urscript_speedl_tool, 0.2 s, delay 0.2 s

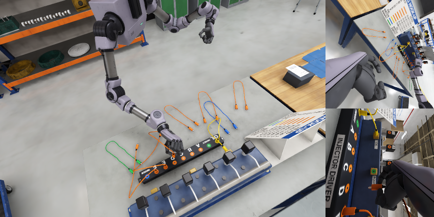R -47 770 283, -10 45 -89, 91 -32 -27, 2, tips 13 33 108, 22 55 110, 5 45 63, -12 43 55, -28 40 51. L 195 619 1051, -78 18 -59, -53 -70 48, 12, tips 15 -27 108, 23 -66 109, 5 -43 74, -11 -40 66, -27 -37 59. Base. Camera 893, -11 79 60, 99 13 0

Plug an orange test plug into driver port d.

speedl(in_tool([0.022, -0.012, 0.023, 0.02, 0.02, 0.02]), a=5) # right
rq_move(255) # right
set_thumb([0.000, 0.000, 0.000]) # right
set_index([0.000, 0.000, 0.000]) # right
set_middle([0.000, 0.000, 0.000]) # right
set_ring([0.000, 0.000, 0.000]) # right
set_little([0.000, 0.000, 0.000]) # right
speedl(in_tool([0.000, 0.000, 0.000, 0.00, 0.00, 0.00]), a=5) # left
rq_move(223) # left
set_thumb([0.000, 0.000, 0.000]) # left
set_index([0.000, 0.000, 0.000]) # left
set_middle([0.000, 0.000, 0.000]) # left
set_ring([0.000, 0.000, 0.000]) # left
set_little([0.000, 0.000, 0.000]) # left
set_base([0.000, 0.000, 0.00])
